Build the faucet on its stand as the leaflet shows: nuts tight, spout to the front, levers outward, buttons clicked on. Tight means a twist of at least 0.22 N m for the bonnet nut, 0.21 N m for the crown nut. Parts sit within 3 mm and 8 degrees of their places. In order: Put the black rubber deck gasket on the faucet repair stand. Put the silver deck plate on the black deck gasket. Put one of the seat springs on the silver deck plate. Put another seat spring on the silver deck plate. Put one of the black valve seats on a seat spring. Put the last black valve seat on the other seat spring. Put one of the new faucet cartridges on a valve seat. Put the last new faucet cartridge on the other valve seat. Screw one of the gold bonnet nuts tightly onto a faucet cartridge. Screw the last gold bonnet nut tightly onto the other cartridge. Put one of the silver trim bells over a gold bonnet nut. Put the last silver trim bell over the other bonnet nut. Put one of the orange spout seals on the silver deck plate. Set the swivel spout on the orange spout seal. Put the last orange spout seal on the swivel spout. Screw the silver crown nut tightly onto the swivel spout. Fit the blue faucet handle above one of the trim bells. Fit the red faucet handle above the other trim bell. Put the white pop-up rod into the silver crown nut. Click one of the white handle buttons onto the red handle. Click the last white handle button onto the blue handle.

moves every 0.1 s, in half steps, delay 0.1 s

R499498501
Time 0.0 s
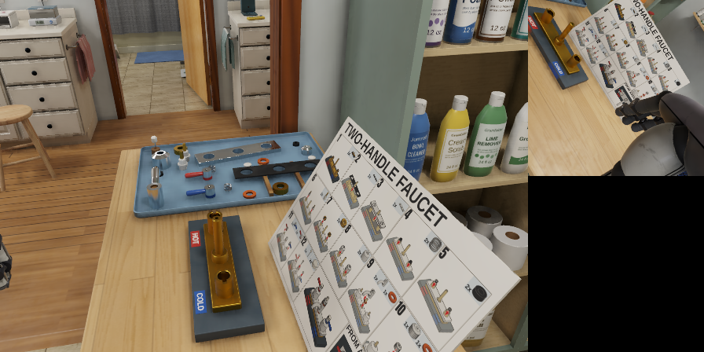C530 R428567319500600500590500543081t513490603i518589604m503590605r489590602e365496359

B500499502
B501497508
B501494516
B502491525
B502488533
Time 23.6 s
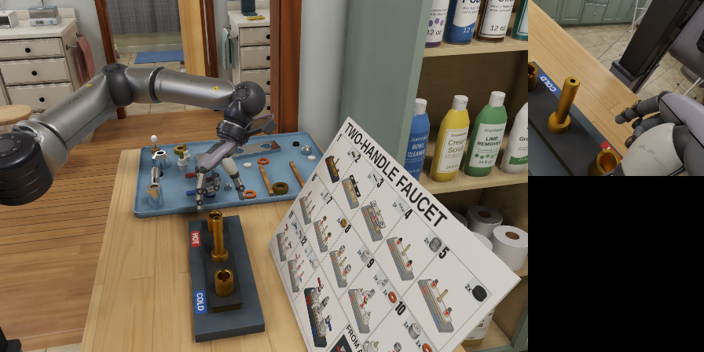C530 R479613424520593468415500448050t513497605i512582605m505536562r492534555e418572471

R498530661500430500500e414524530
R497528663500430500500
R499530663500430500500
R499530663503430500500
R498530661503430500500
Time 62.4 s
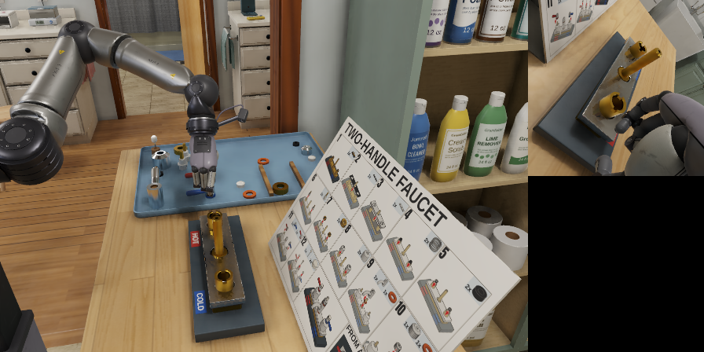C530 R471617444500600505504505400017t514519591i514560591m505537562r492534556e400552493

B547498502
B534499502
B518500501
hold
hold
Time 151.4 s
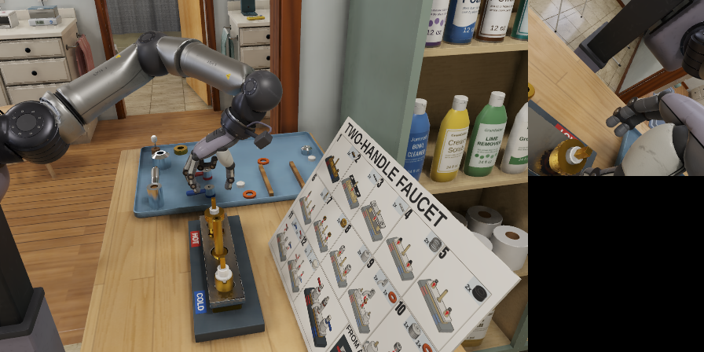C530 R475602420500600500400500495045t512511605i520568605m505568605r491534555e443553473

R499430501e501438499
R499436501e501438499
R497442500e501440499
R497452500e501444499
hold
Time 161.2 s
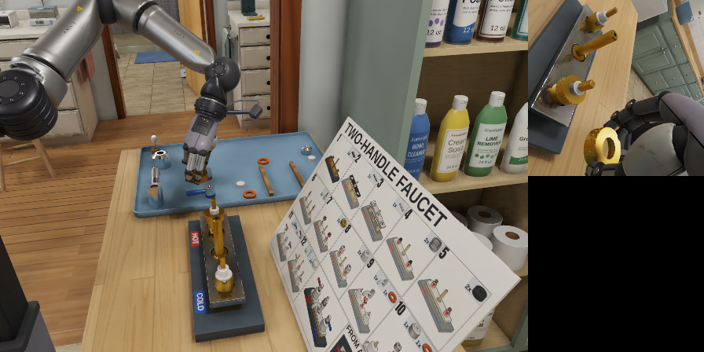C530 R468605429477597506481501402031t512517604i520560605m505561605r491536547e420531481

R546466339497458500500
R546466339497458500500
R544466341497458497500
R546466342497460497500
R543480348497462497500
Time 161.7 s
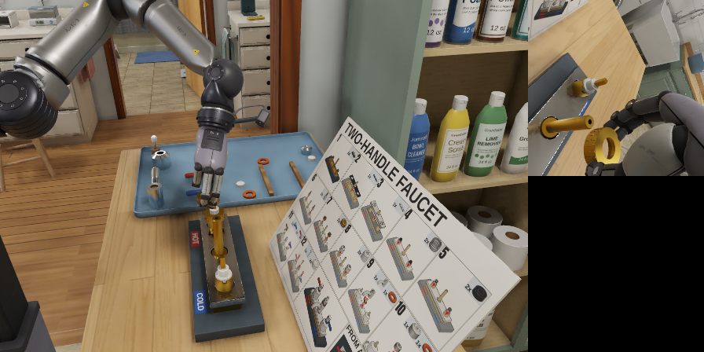C530 R477599399477597500507501400031t512517604i520560605m505561605r491536547e432526468

R541508360497464500500
R531536388497472500500
R520554427497480500500
R512552462
R503534486
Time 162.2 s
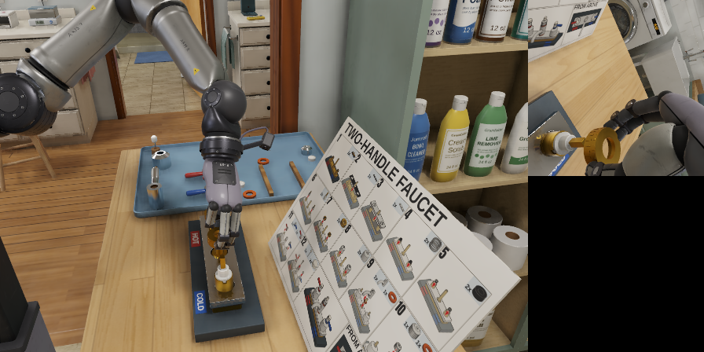C530 R483605379477597495524501403031t512517604i520560605m505561605r491536547e443527455

hold
Rt501513497i500495499m500493498r500501499
hold
hold
hold
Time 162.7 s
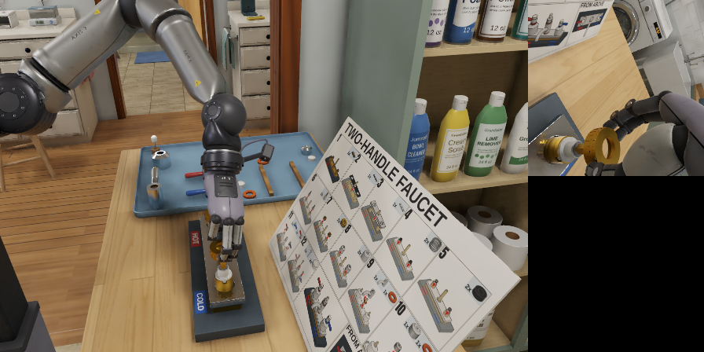C530 R484607379477597494525500403031t512517604i521560605m506561605r491536546e444528454

hold
R497498503
hold
hold
R497498503
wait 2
R497508500499500496500
R496520498499500493500
R496530498
R496534501
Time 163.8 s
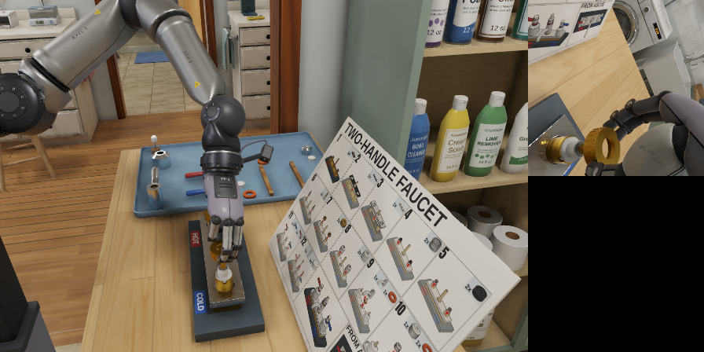C530 R483609379479598494525499403031t512517604i521560605m506561605r491536546e444529455

R497532503
R499526501t502514497i499494499m499493498
R499524501
R497524500
R497526500
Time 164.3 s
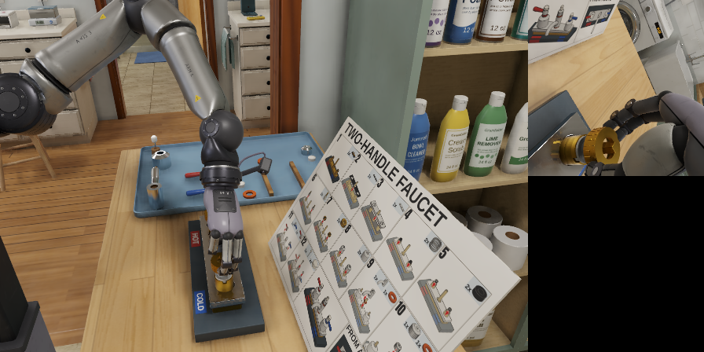C530 R483615379480598494525499403031t513517604i520560605m505561605r491536546e446532454

R499526501500504500500
R499518501500522500500
R497510500500544500500
R497502500500564500500
R496500498500580500500
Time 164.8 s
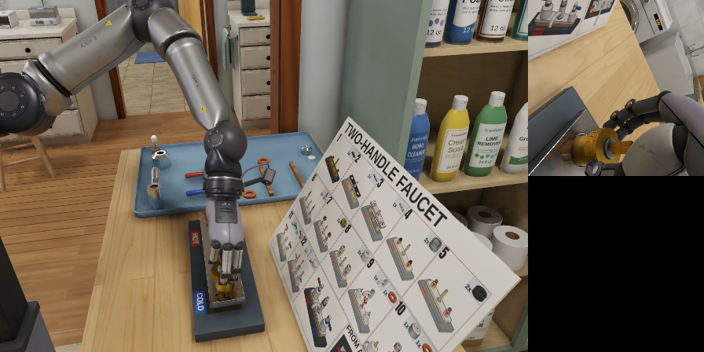C530 R484618378480598496513499401031t513517604i521560605m505561605r491536546e449537454

R496500498500588500500t501514497i499493498m500491497e534556478
R496500498500590500500t501516496i498492498m500490497
R494500500500586500500t501518496i498491498m500489497
R494500500500578500500
R494500503500556500500
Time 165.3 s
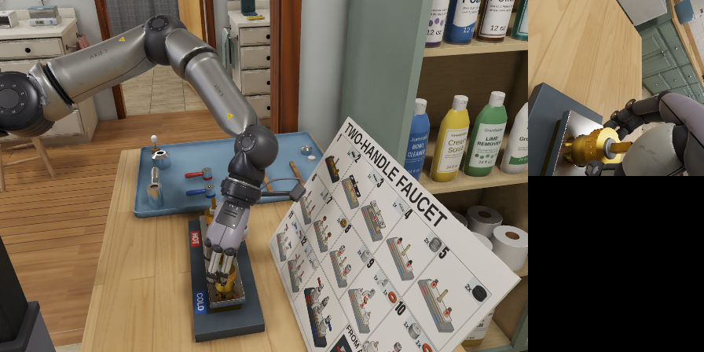C530 R484618378481598508459499409030t513518604i520560605m505561605r491536546e455548450

hold
R496500504
hold
hold
hold
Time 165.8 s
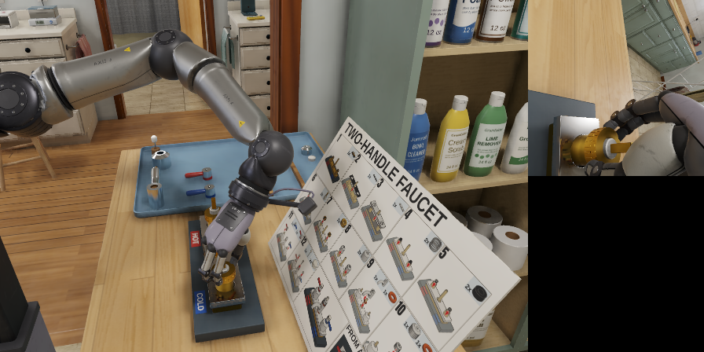C530 R483618378483598511442499419030t513518604i520560605m505561605r491536546e457550448

R494500503t500514497i499493499m500492498
R493500501499500496500t500505499i500498499m500497499
R493500495495500491500t500499500i500501500m500501500
R492502491492498488500t500498500i500502500m500502500
R492502483489498485500t500497500i500504500m500504500
R493500477488498484500t500497500i500505500m500505500
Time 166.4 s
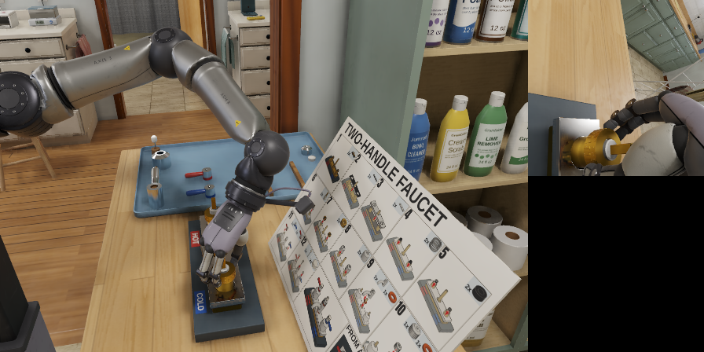C530 R483619377488599508442500418037t513512604i520562605m505563605r491536546e456549449

R489500470489500483500t500492500i500511500m500511500r500499504
R482500465489500483500t500493500m500509500
R473500465489500485500t501496500r500499504
R468498467491500487500r500499505
R463498471t500505500
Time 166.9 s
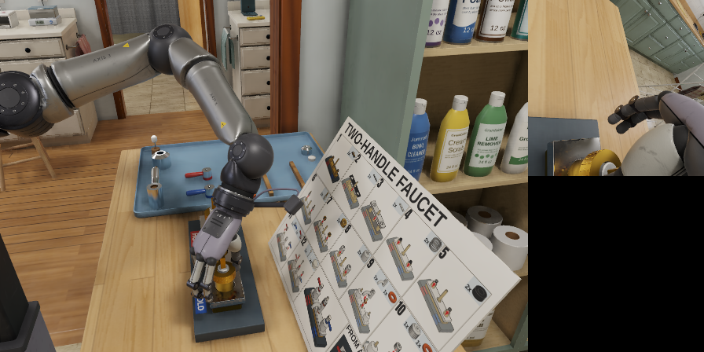C530 R481619372498600502442501418064t516496604i520573605m505573605r491535551e456548450

R461498478496500496500t496509500r500499504
R461500490t492511500
R464500503t490512501
R471500518t486510501
R481500533t483506501
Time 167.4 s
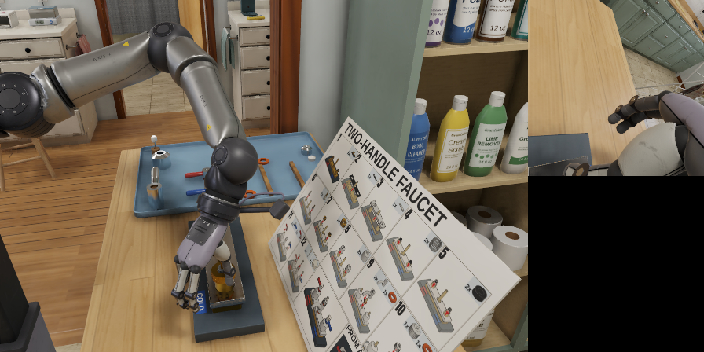C530 R476619368501600500441500419051t527509604i520573605m505574605r491534555e455547450

R497502541t481500500
R512504543t481492499
R525506537t484486499
R531506528t491481499
R532502514t498481500
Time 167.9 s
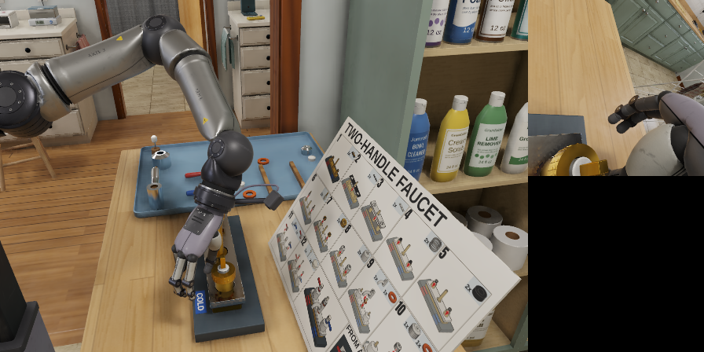C530 R477619375500600500442500419048t499512602i520573605m505574605r491534555e453545453

R525500501t503486500
R513498488t507491501
R507496480t511501502
R497498476t510505502
R490498471t509509501e508504482
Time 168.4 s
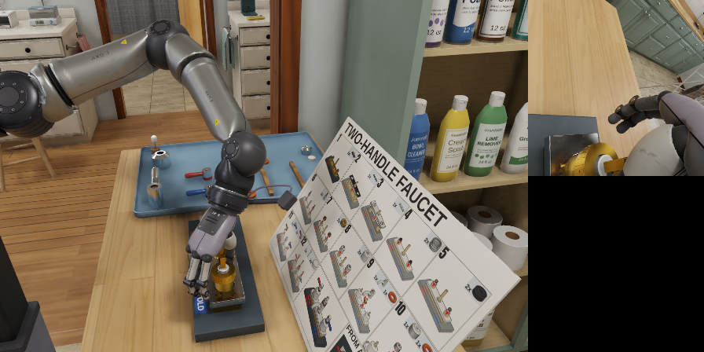C530 R481620373500600500442500418064t508497603i520573605m505574605r491534555e455547452

R480498469t507511501
R469498469t506513501
R463498474t501516500
R460500488t495517500
R464500505t492516500
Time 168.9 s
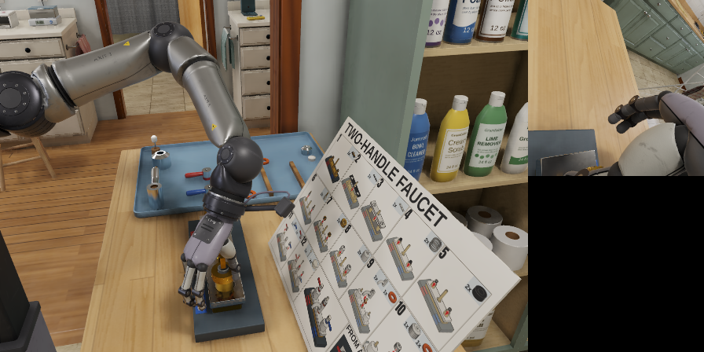C530 R478620368501600500442500419055t526505604i520573605m505574605r491534555e455547450

R475500523t489509500
R491502532t489501500
R505502536t487495501
R515504535t487489501
R521504535t489483501
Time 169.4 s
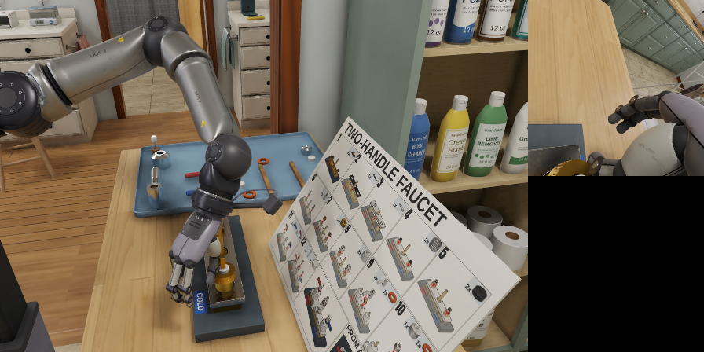C530 R475619371500600500442500419036t511525602i520573605m505574605r491534555e454545452

R528504528t494478501
R532504520t500474501
R530504503t505478500
R520500490t509486500
R505498479t508498501
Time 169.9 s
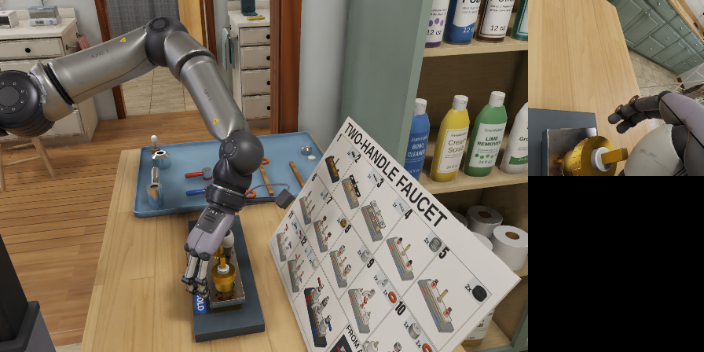C530 R481620375500600500442500418064t506497603i520573605m505574605r491534555e454546452

R494498476t507506502
R487498474t505509501
R479498471t503512501
R472498472t502514501
R463498477t498516500
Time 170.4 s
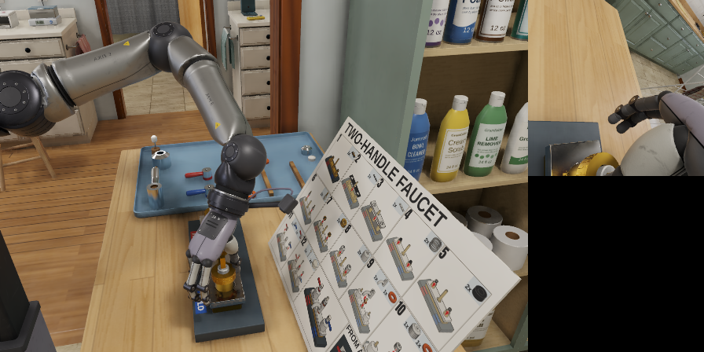C530 R481620371501600500442501418065t520495604i520573605m505574605r491534555e455548450

R461498490t493518500
R463498504t491517500
R474500521t487511500
R490502534t487502500
R505504536t486496500
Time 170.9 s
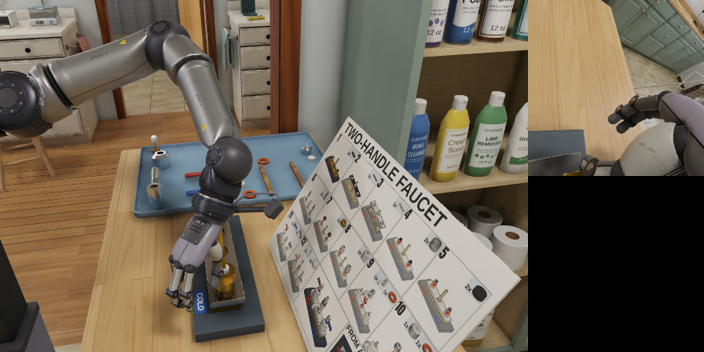C530 R475619370501600500441500419040t517521603i520573605m505574605r491534555e455546451

R515504535t488490501
R524504532t492484501
R528504528t498480501
R530502518t502479501
R525500507t509482501
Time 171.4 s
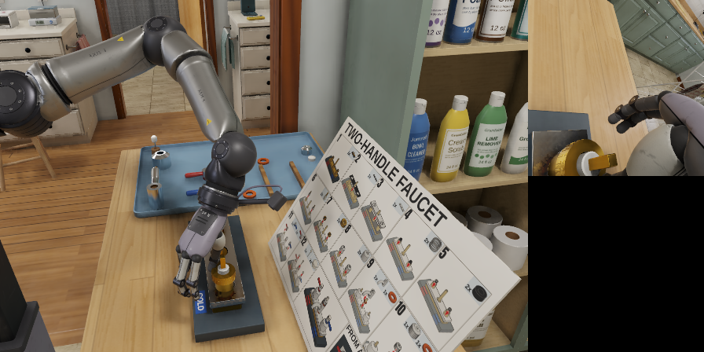C530 R478620375500600500442500418053t500507603i520573605m505574605r491534555e454546453

Rt510489501
Rt510494500
Rt506504501
R497498503t503507501
Rt501508501
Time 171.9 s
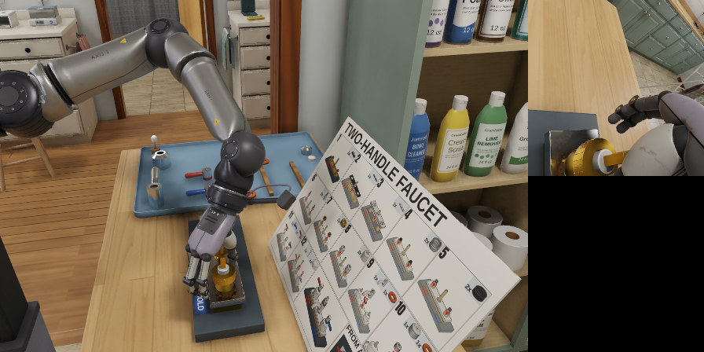C530 R480620375500600500442500418061t512499604i520573605m505574605r491534555e454546453

Rt500507500
Rt500507500
R499500496t500507500
R499500493t501508500
R501500486t501508501
R498498477t502509501
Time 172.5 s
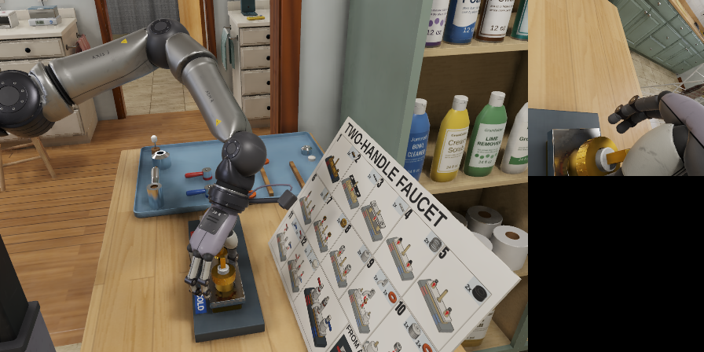C530 R481620375500600500442500418059t511502604i520573605m505574605r491534555e454547452

R492498470
R485498465t503512501
R475500466t503515501
R467500470t500517500
R463500480t496519500
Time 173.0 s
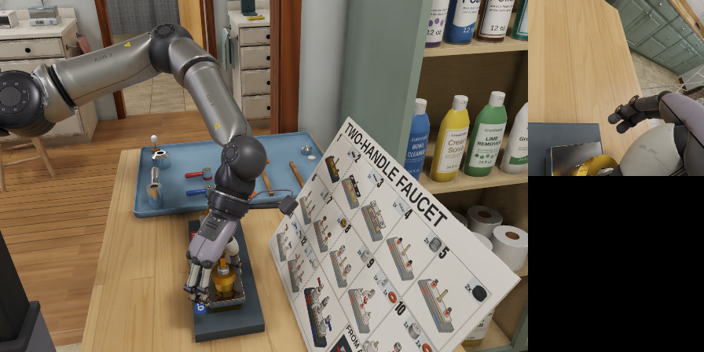C530 R480620369501600500442500419060t524500604i520573605m505574605r491534555e456548450

R461498492t493520500
R466500510t487514500
R479500524t486504500
R494502532t489497500
R504502534t492492500e490482512
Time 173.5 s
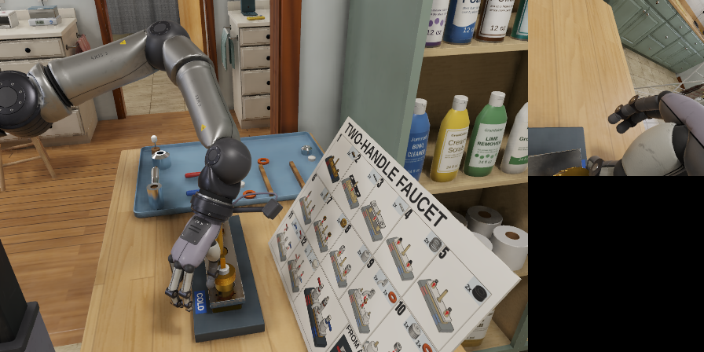C530 R475620370500600500442500419039t511522603i520573605m505574605r491534555e455547451

R513502535t495488500
R518502532t499484501
R526502528t503481501
R530502518t506482501
R528500507t509486500
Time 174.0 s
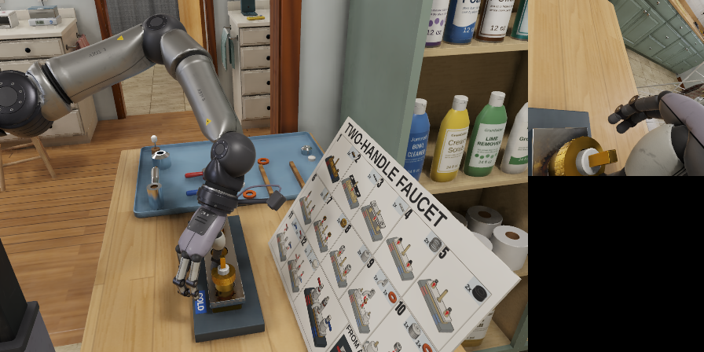C530 R478621376500600500442500418055t504505604i520573605m505574605r491534555e453545453

R523498495t510492500
R513498488t506498500
R508498482t502504501
R501498477t499506501
R496500474t499507501
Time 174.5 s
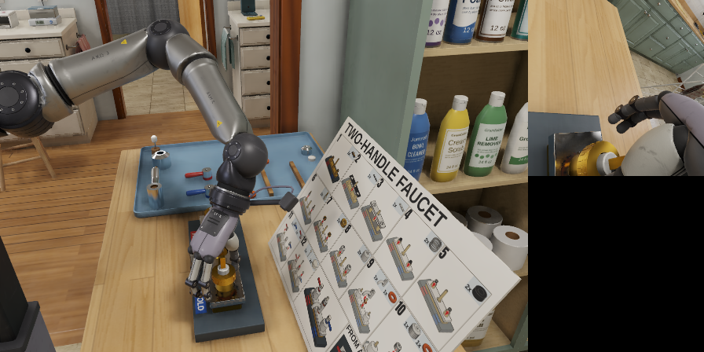C530 R482621374500600500442500418062t513499604i520573605m505574605r491534555e455547451

R487498471t499508500
R480498469t499510500
R472498469t499512500
R465498470t495513500
R450498483t492513500
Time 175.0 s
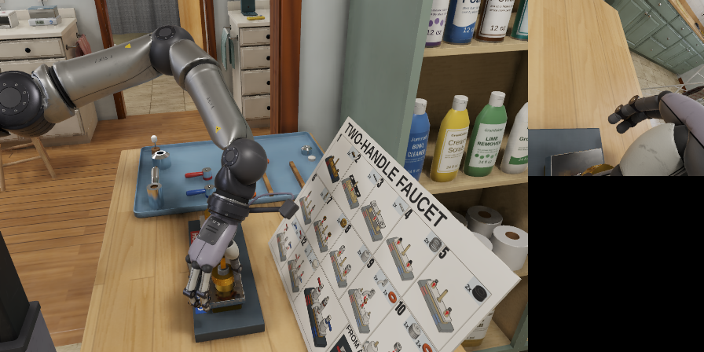C530 R480621368501600500442500419058t521502604i520573605m505574605r491534555e456549449

R443498503t489511500
R449498533t488506500
R469498555t491500500
R497498562t498495500
R521500559t502493500
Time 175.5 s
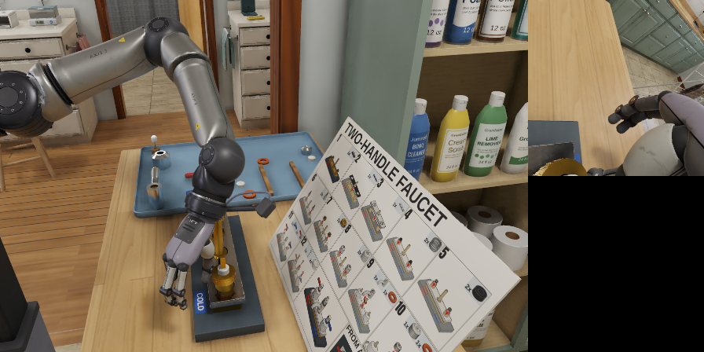C530 R473620373501600500442500418049t508512604i520573605m505574605r491534555e453545453

R539500543t504493500
R545498526
R543498509
R534498499
R522498494
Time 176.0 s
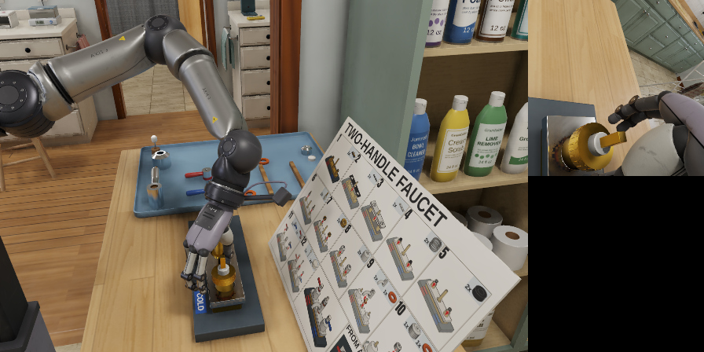C530 R481621378500600500442500419055t512505604i520573605m505574605r491534555e453546454

hold
hold
hold
hold
R500498503500484500500t500510500i500491500m500492500
R501496504500468500500t500513500i500487500m500488500
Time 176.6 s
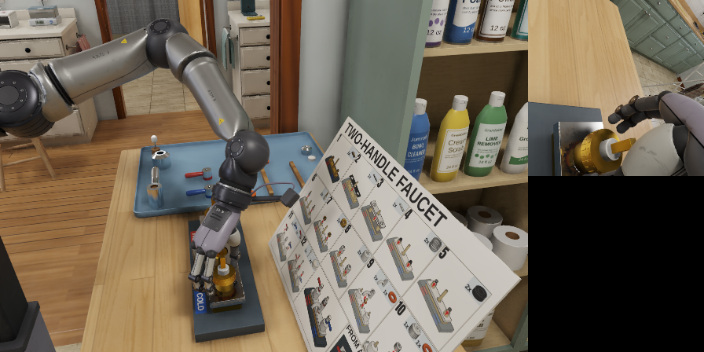C530 R482621377500600500443500418053t512507604i520571605m505572605r491534555e454547454

R503496506500454500500t500513500i500487500m500488500
R501494507500448500500t501500500i500496500m500494500e481462512
R500494506499446499500t501509499i499499500m500499499r500500499
R501496504499448499500t502523494i498493498m500493497r500500498
R501496504499462499500t503536486i498485495m500487494
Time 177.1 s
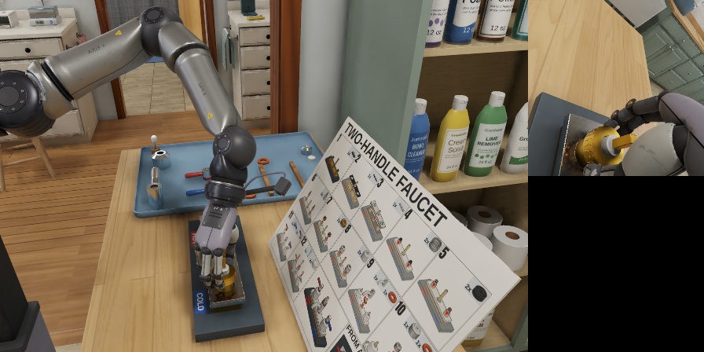C530 R483620378500600500472500404032t513517604i520562605m505561604r491534554e450540456

Ri498483495m500487495r500500498
R499496501500492500500t503537484i498477493m499481493r500500498
R500496500500500500500r500500498
R499496501500512500500t504537483i498476493m500480492r500500498
R499496501500524500500t505538482r500500498
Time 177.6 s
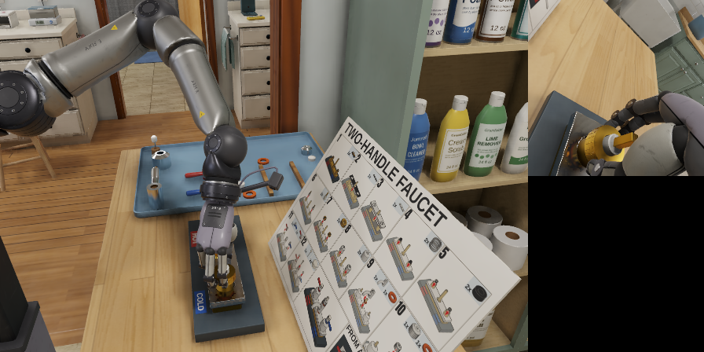C530 R483620378500600500480500402029t512519604i520561605m504560604r491534551e450539456

R497496503500538500500r500500498
R499498501500546500500t505538482i496479493r500501498
R499498501500552500500t505535485i496480494m499482493r500501498
R499498501500554500500t505532487i496482495m499484494r500501498
R497498503500552500500t505530489i497483495
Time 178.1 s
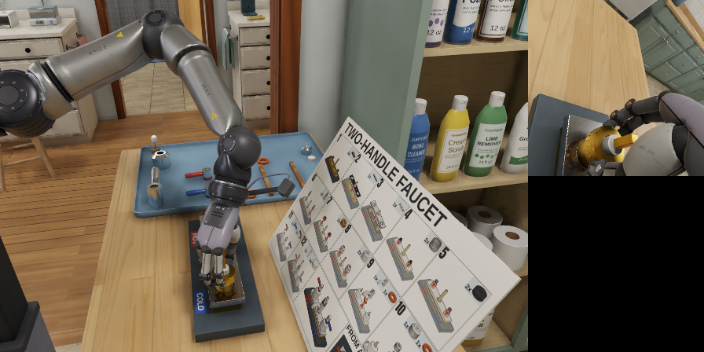C530 R483620378500600500453500412029t511519604i521560605m504561605r491535548e452544455

R497498503500546500500t505529490i497483495m501485495r500501499
R497498503500532500500t505528490i497484495m501486495r500501499
Rt504527490
Rt504527491
Rt504530489i498482495m500485495
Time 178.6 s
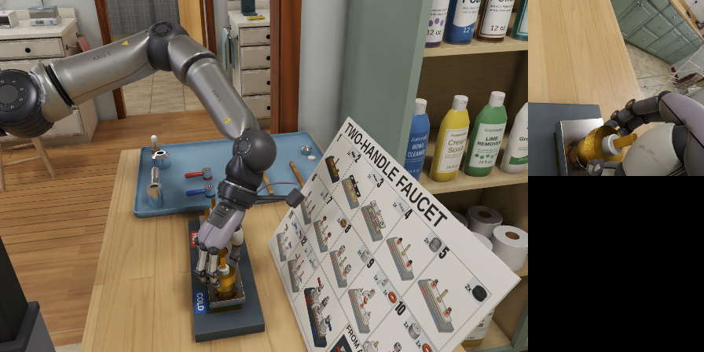C530 R483620378500600500436500424030t513519604i520561605m505561605r491536547e454548453

Rt505534486i498480494m499483493
Rt505535485i497479494m499482493
R499496501501504499500
R497496503501514499500m501483493
R497498503500528500500t504534486i498480493
R497498503500542500500
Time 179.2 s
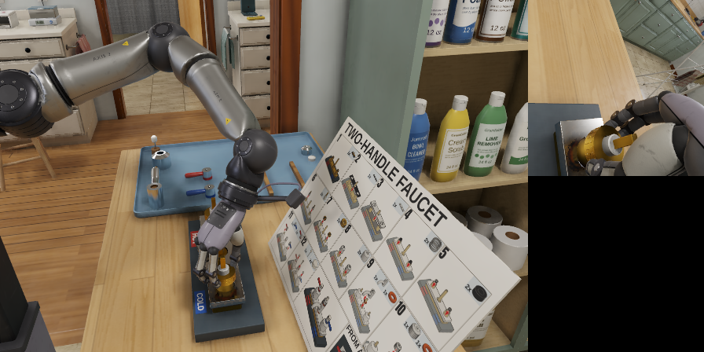C530 R483620378500600500431500427029t513519604i520561605m505560605r491536547e455549452

R499498501500550500500t503532487i497480494m500484494
R499496501500554500500t503532488i497482495
R499498501500556500500t504531489m499485495
R497498503500558500500t504530489i497483495
R497498503500558500500t504529490m500486495
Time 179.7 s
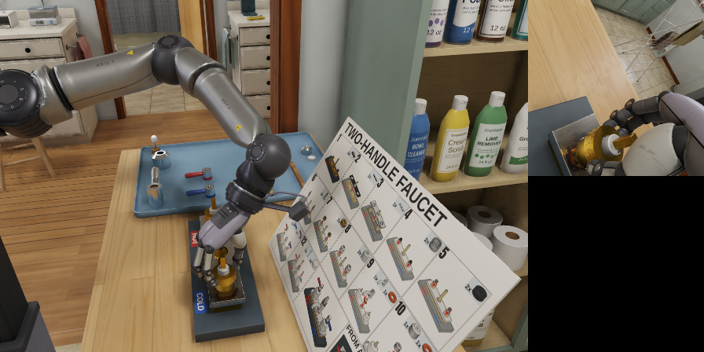C530 R483620378500600500413500452029t512519604i521560605m505560605r491536547e458555447

R497498503500554500500t504528490
R497498503500548500500i497484495m500487495
R497498503500534500500
Rt504529490i497483495m500486495
Rt505531488i497482494m500485494
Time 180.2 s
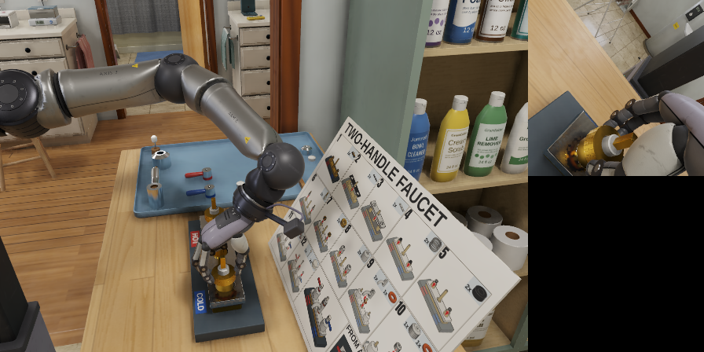C530 R483620378500600500402500481029t513518604i520561605m505560605r491536547e460561442

Rt505533487i497481494
hold
Rm500484494
Rt504526492i498486496m500488496
Rt501509498i499495499m500496499
R497496503499502499500t500499500i500501500m500501500
Rt500498500i500502500m500502500
Rt500497500i500503500m500503500
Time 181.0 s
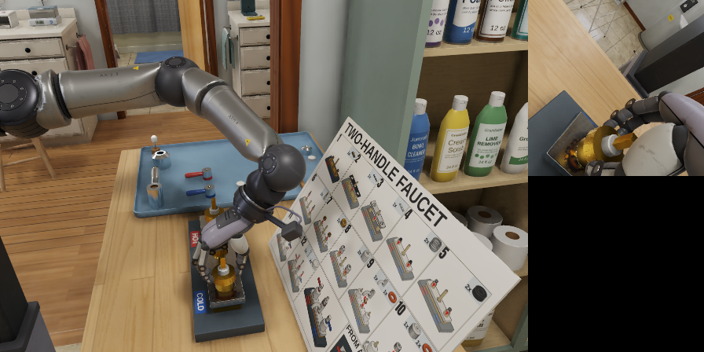C530 R483620378500600500401500483033t512516604i521562605m505562605r491536547e460561442

R497498503500502500500t500497500i500504500m500504500
R497498500500498500500t500492500i499508500m500508500r500499504
R497498500500470500500t500494500i499505500m500505500
R497498500500438500500t500497500i499502500r500499504e484452539
R497498503500406500500r500499504
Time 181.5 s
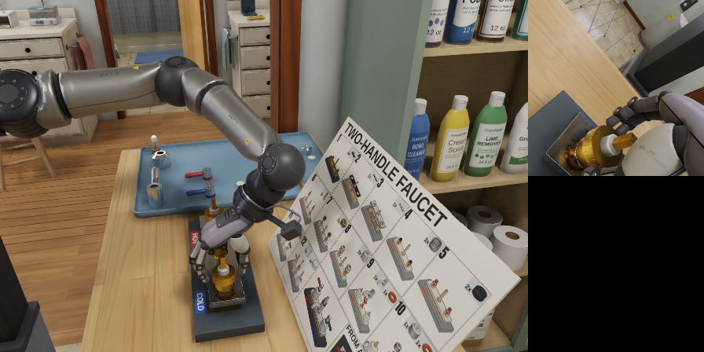C530 R483620378500600500402500478047t512509604i520569605m505569605r491535550e460559444

R498498504500386500500r500499504
R497498503500376500500r500499504
R500498503500372500500
R497498503497378500500
R497496503497390500500e462430524
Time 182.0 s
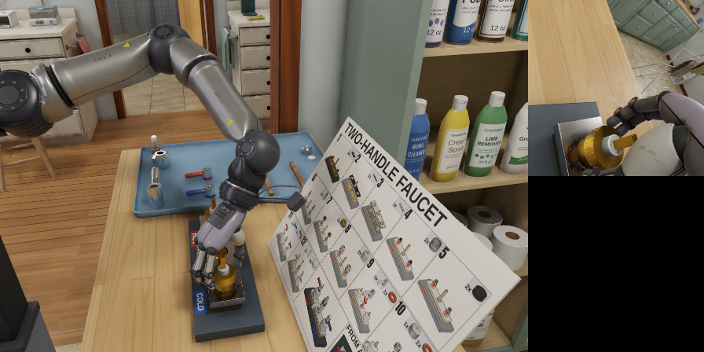C530 R483620378500600501443501418047t512510604i520569605m505569605r491534555e453545455

R497496503497422500500
hold
hold
hold
hold
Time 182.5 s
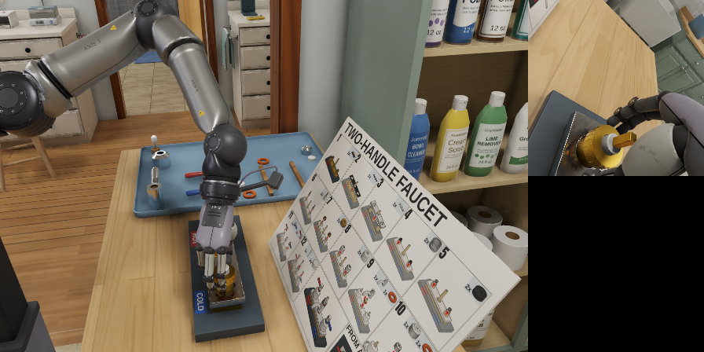C530 R483620379500600500482500402046t512510604i520569605m505569605r491534555e449538456

hold
Rt500504500i500496500m500496500
Rt500512500i500488500m500488500
R497500500t500506500i500494500m500493500
Rt501512498i500495499m500495499r500500499
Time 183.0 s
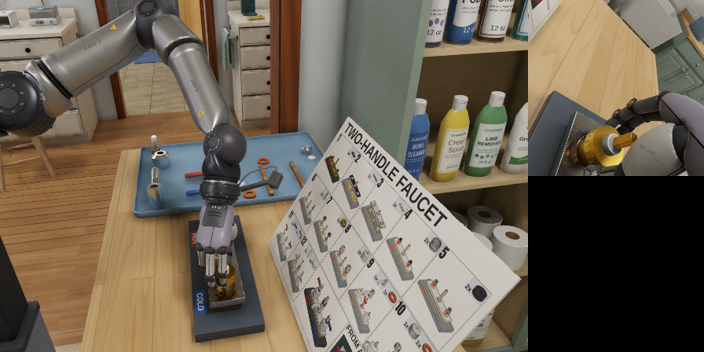C530 R483620378500600500482500402033t512516605i520562606m505562606r491534555e449538456

R499500501500502500500t502525492i499489497m500490496r500500497
R499498501500504500500t505539483i498481494m499482492
R497498500500516500500t505540481i498480494m499481492
R497498500500528500500t505541480i497477493m499477491r500500498
R497498500500542500500r500500498
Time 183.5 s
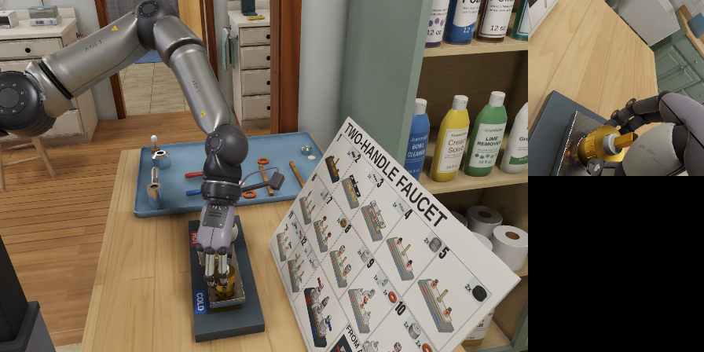C530 R483620379500600500476500403029t512520604i521561605m503561604r491534552e450539456

R497498500500550500500r500500498
R494498500500558500500t507540480m502480492r500500498
R496498501500560500500t507538482i497480493m503481492r500501498
R494498503500562500500t508536484i498481494m502482493r500501498
R494498503500560500500t509534486i497482495m501483494r500501498
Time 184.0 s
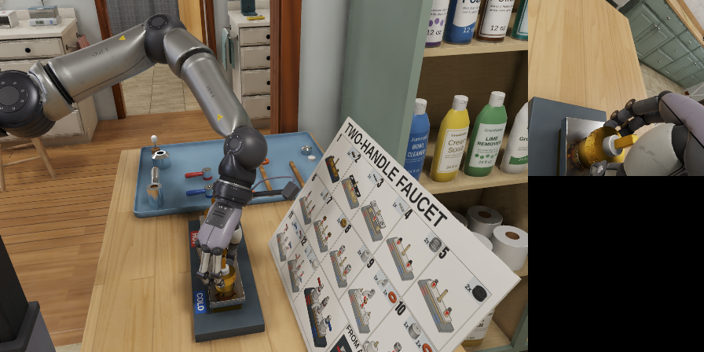C530 R483620378500600500444500417028t508520604i521560605m505561605r491535549e453546454

R494498503500558500500t510533487i497483495m500483494r500501498
R494498503500552500500t511531488i496484495m500484494
R494498503500538500500t511529490i496485496m500485495r500501499
Rt512527490i496486496m499486495
Rt513527491m499487496
